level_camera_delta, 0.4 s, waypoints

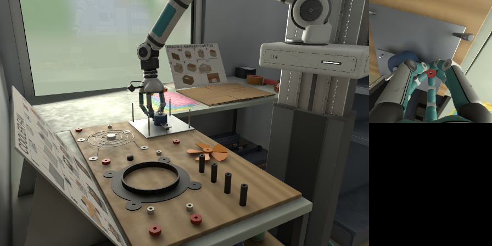R -123 373 1171, 9 98 -15, 21 13 97, 19, tips 0 -17 146, 14 -9 146, 13 12 146, -8 16 146, -16 -2 145. Base. Camera 1243, 0 33 94, 100 -1 0

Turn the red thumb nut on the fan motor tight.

R500499500502521497485t500517490i482516485m479485485r509476485l525497485 B500500500
